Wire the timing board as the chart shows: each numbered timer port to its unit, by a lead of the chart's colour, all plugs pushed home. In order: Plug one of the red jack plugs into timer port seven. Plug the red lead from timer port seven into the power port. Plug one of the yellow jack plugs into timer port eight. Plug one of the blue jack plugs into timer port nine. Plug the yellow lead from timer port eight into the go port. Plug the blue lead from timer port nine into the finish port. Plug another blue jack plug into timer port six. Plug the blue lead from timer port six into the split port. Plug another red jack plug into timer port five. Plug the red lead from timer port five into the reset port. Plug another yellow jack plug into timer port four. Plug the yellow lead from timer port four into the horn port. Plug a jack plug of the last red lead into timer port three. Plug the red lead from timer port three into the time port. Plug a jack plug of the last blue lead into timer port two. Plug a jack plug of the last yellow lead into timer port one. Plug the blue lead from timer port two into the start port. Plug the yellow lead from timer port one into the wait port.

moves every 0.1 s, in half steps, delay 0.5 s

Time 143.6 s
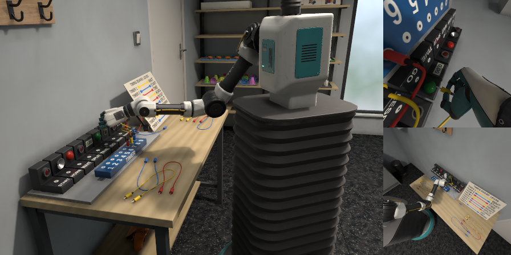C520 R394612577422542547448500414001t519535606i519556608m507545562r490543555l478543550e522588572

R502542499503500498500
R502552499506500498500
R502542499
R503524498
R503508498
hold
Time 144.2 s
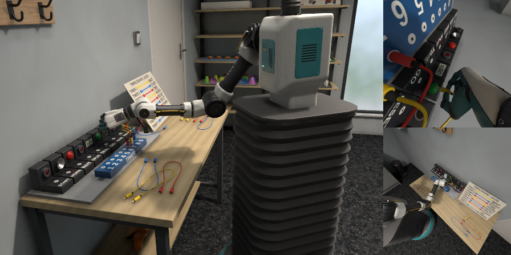C520 R394617577423543547448501414001t519535606i519556608m507545562r490543555l478543550e522588571

hold
hold
R503498498
R504500499
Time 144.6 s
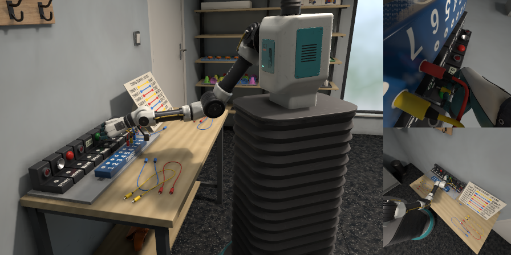C520 R394625577423542548448503414001t519535606i519556608m507545562r490543555l478543550e521587569

R504504499
R502506499
R503506498
R503504498
hold
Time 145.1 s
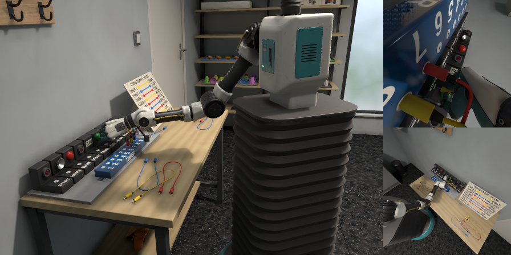C520 R394626576423542548448503414001t519535606i519556608m507545562r490543555l478543550e521587569

Rt501510496i502490494m500500501r500500501l501499501
R504500499t501512494i502488492
Rt502514493i503486491
Rt502515492i502484490
